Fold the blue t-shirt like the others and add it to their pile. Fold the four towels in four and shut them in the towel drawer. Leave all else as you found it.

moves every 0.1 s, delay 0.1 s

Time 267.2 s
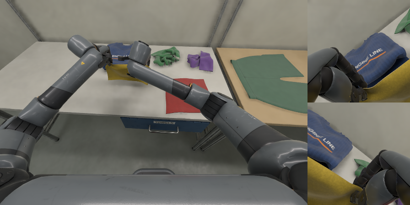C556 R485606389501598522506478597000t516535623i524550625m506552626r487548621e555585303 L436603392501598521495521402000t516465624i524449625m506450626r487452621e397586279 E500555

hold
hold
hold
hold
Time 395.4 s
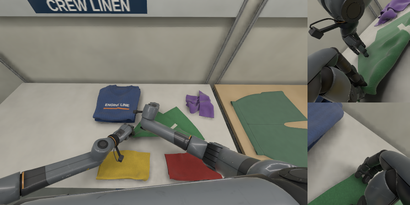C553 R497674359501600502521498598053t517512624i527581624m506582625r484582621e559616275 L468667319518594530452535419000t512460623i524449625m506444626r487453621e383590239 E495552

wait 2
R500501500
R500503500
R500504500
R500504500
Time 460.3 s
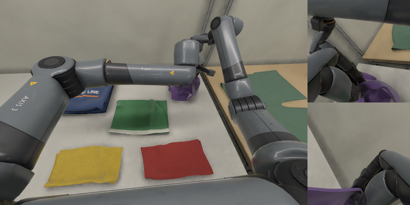C553 R555586410488598517441479578000t516531622i523545623m506545623r487548621e579582305 L549585357513598517445521420001t517460623i524443626m506442625r487451621e439548308 E495552

R497473498502502503500 L497474497502500499500
R497473497503502502500t506538482 L497474497502500499500
R496474497503502502500 L496474497502500499500
R496474497503502502500 L496474496502500498500
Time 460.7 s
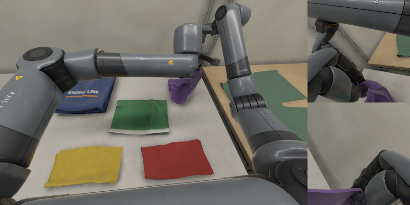C553 R553575409485597521444474579000t516531622i523545623m506545624r487548621e579580306 L547574356514597521445525420001t517460623i524443626m506442625r487451621e437543307 E495552

R496474497503502502500 L496475497502500498500
R496473497503502502500 L496474496502500499500e493486498
R496474497503502502500 L495474497502500499500
R496474497503502502500 L495474496502500498500
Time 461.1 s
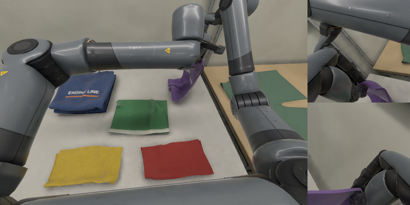C553 R551563408483595526447469579000t516531622i523545623m506546624r487548621e579577307 L545563355516596524446529421001t517459623i524443626m506442625r487451621e434538307 E495552

R495474497503502502500 L496475496502500498500
R495475497503502502500 L496476497502500499500
R496479498502502502500 L496479497502500499500
R497483498502501502500 L496484497
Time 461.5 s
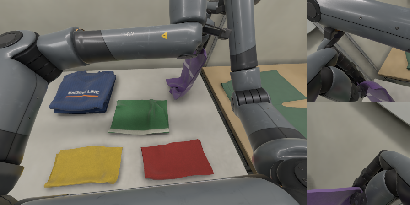C553 R550552407481593530451464579000t516532622i523545623m506546624r487548621e578575308 L543552354518595527446532422001t517459623i524443626m506442625r487451621e433535306 E495552

R497488498502501501500 L497488498501500499500
R498493499i498479488 L499493499
hold
hold
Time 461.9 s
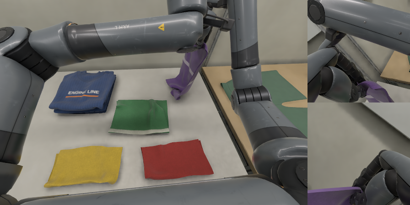C553 R549549407480593532452462579000t516532622i523545623m506546624r487548621e578574309 L543549353519594528447534422001t517459623i524443626m506441625r487451621e432533306 E495552

hold
Rt506538481
hold
hold
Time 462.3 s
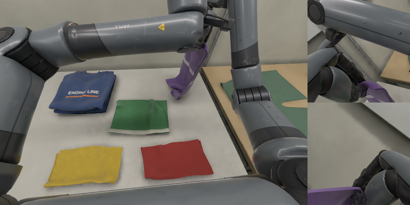C553 R549549407480593532452462579000t516532622i523545623m506546624r487548621e578574308 L543549353519594527447534422001t517459623i524443626m506441625r487451621e432533306 E495552

hold
L500500500
hold
hold
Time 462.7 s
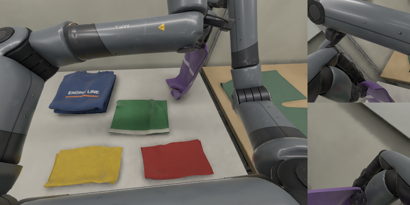C553 R549549407480593532452462579000t516532622i523545623m506546624r487548621e578574308 L543549353519594527447534422001t517459623i524443626m506441625r487451621e432533306 E495552

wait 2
R502497501 L502497501
R504494502 L504494502
R507491503501500501500 L506491502501500500500
R509489504 L508488503
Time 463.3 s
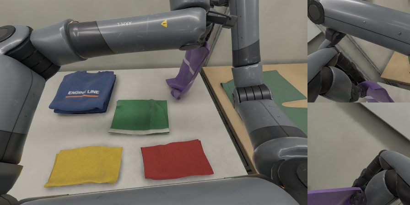C553 R550547408480592532452462579000t516532622i523545623m506546624r487548621e578572309 L544547354519594528447534422001t517459623i524443626m506441625r487451621e434532306 E495552

R511486505501500501500 L509485504501500499500
R511484506 L511485504502501499500
R511485506502500500500 L511485505502500499500e511490499
R511485506502499501500 L510484505501500499500
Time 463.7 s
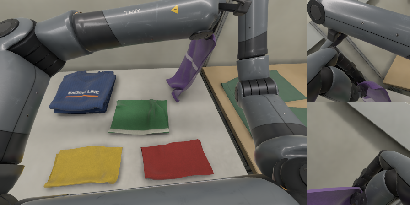C553 R555541411479592534452460578000t516532622i523545623m506546624r487548621e579566311 L549541356520593530447536423001t517459623i524443626m506441625r487451621e439529306 E495552

R512485506 L510484505501500499500
R512484506502500501500 L511484505502500499500
R511485506 L511484505502500499500
R511484506502500500500 L511483505
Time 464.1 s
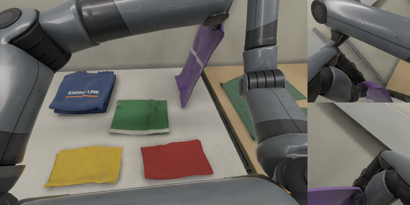C553 R560534414477591536452458577000t516532622i523545623m506546624r487548621e579559312 L554534359521593531447538424001t517459623i524443626m506441625r487451621e445526305 E495552

R511484506 L511484504501500499500
R511485506501500501500 L510484504502500498500
R510486506502500501500 L509485504
R509487505 L508487504
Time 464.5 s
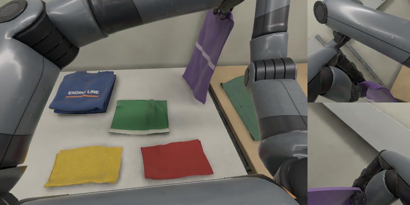C553 R565528416476590537452456576000t516532622i523545623m506546624r487548621e579550313 L558527361522592533448540424001t516459623i524443626m506441625r487451621e451523304 E495552

R507490504501500500500 L507490503501500499500
R505493503 L505492502
R502496501 L503496500
hold
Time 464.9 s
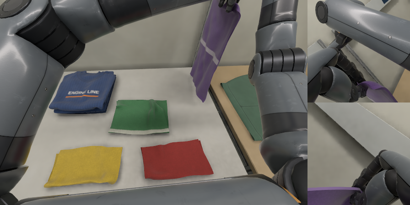C553 R568524418476589538452455576000t516532622i523545623m506546624r487548621e578546313 L561524362523591533448540425001t516459623i524443626m506441625r487451621e454521303 E495552

hold
hold
hold
R500500500
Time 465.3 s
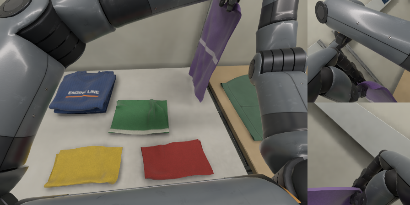C553 R568524418476589538452455576000t516532622i523545623m506546624r487548621e578546313 L561524362523591533448541425001t516459623i524443626m506441625r487451621e454521303 E495552

hold
hold
hold
hold
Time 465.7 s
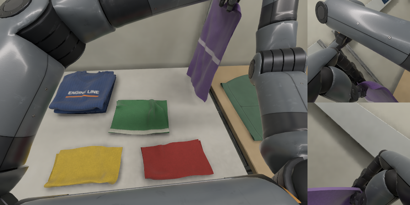C553 R568524418476589538452455576000t516532622i523545623m506546624r487548621e578546313 L561524362523591533448541425001t516459623i524443626m506441625r487451621e454521303 E495552

hold
hold
hold
hold
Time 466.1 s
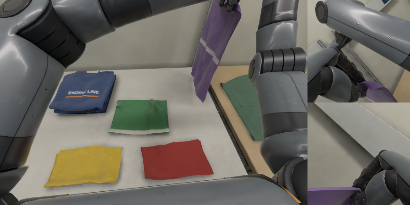C553 R568524418476589538452455576000t516532622i523545623m506546624r487548621e578546313 L561524362523591533448541425001t516459623i524443626m506441625r487451621e454521303 E495552

hold
hold
hold
hold
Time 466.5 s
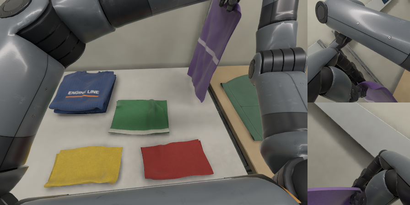C553 R568524418476589538452455576000t516532622i523545623m506546624r487548621e578546313 L561524362523591533448541425001t516459623i524443626m506441625r487451621e454521303 E495552

hold
hold
hold
hold
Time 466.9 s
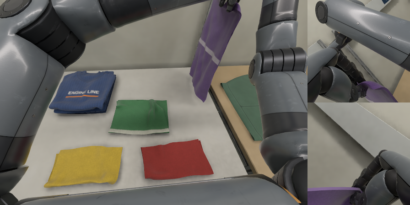C553 R568524418476589538452455576000t516532622i523545623m506546624r487548621e578546313 L561524362523591533448541425001t516459623i524443626m506441625r487451621e454521303 E495552

hold
hold
hold
hold
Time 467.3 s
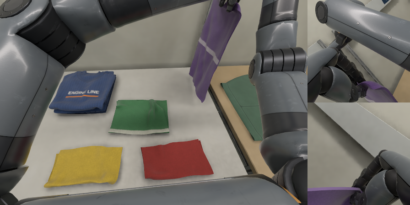C553 R568524418476589538452455576000t516532622i523545623m506546624r487548621e578546313 L561524362523591533448541425001t516459623i524443626m506441625r487451621e454521303 E495552

hold
hold
hold
hold
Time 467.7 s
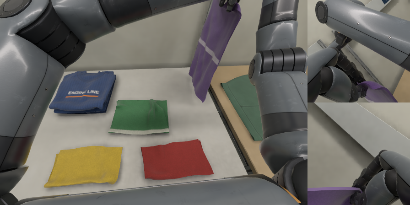C553 R568524418476589538452455576000t516532622i523545623m506546624r487548621e578546313 L561524362523591533448541425001t516459623i524443626m506441625r487451621e454521303 E495552

hold
R499500500 L499500500
R496501501501500501500 L496500500
R491502502 L492501501501501500500
R486502503501499501500 L488503503
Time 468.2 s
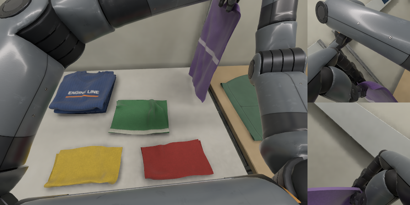C553 R566525418475589539453454575000t516532622i523545623m506546624r487548621e578547314 L560524362523591534448541425001t516459623i524443626m506441625r487451621e452522304 E495552

R482503503502499501500 L484504503e484502502
R480505503502499501500 L480505504501500499500e480502502
R479506504502499502500 L479507503
R478506504503500502500 L479507503
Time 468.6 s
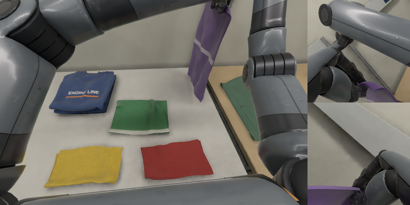C553 R559527420473588540452452573000t516532622i523545623m506546624r487548621e575551314 L552527364524590535448543426001t516459623i524443626m506441625r487451621e443524305 E495552

R477508503503500501500 L479507503501500500500
R478508503502499501500 L479508503
R478508503 L479508502
R478508502 L478508502
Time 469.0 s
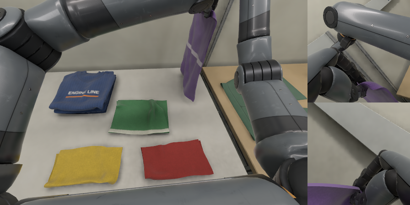C553 R549530421471586543453448571000t516532622i523545623m506546624r487548621e572556315 L543530366524590536449544426001t516459623i524443626m506441625r487451621e434528305 E495552

R478508501 L478509502
R478509502 L478510502
R478510502 L479510501
R479511502 L479511501
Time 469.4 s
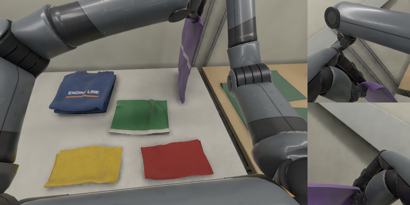C553 R539534422471586543453448571000t516532622i523545623m506546624r487548621e569560315 L534534367524590536449544426001t516459623i524443626m506441625r487451621e426532304 E495552

R479511501 L478512501e479505494
R479511501 L478512502
R479512501 L479511501
R480512502 L480512501
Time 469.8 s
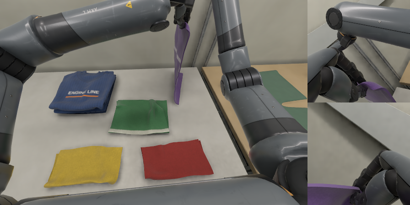C553 R530539423471586543453448571000t516532622i523545623m506546624r487548621e565564315 L524539368524590537449544426001t516459623i524443626m506441625r487451621e417535301 E495552

R480513502 L480513502
R480513502 L481513502
R480513502 L481514501
R481514501 L481514501
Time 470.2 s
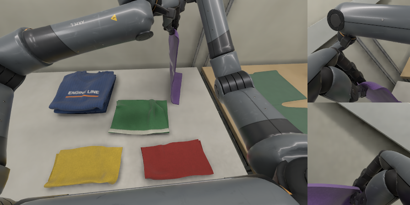C553 R521545423471586543452448571000t516532622i523545623m506546624r487548621e561567315 L516545368524590537449544426001t516459623i524443626m506441625r487451621e409539298 E495552

R481515501 L481515501
R481515501 L481515501
R481514502 L481515502499500500500
R481515502 L481515501
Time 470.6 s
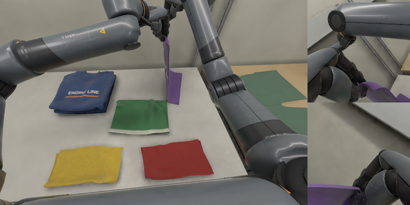C553 R513551424471586543453448571000t516532622i523545623m506546624r487548621e557570314 L507551369524590537449544426001t516459623i524443626m506441625r487451621e403543294 E495552

R482515502 L481515501
R482515501 L482515501
R482515501 L482515501e486505489
R482516501 L482516501e486504489
